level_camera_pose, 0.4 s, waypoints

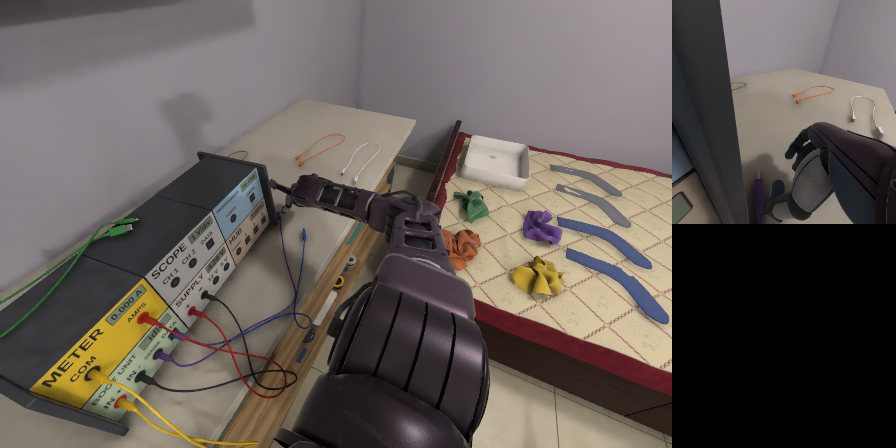R -152 533 621, -53 84 10, 19 0 98, 17, tips 13 18 90, 14 60 91, 5 36 62, -9 34 55, -18 33 50. Base. Head -65 44. Camera 1366, 0 70 71, 100 0 0
R462633405447584510519500598017t500500500i500500500m500500500r500500500l500500500 B500500500 E500500

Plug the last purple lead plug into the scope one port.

R466634389450586513527501596009t501505500i501493500r500500499l499500500
